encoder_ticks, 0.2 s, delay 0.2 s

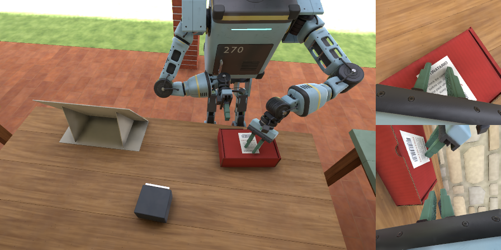R joints 49 31 -92 131 -47 -98 -6, 377 -89 138, 98 0 -21, 21 -1 98, 10. L joints 89 25 -94 98 55 -53 36, 522 2 99, 38 -39 -84, -71 -70 0, 30. Torso joints 480. Base. Camera 990 -275 867, -62 0 -79, 1 100 0
2604,2398,998,3539,1516,928,1984,10,3066,2333,980,3158,2669,1440,2462,30,480,0,0,2048

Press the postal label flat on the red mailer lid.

2623,2550,1013,3613,1547,989,2032,10,3055,2355,975,3237,2629,1410,2522,30,481,0,0,2048
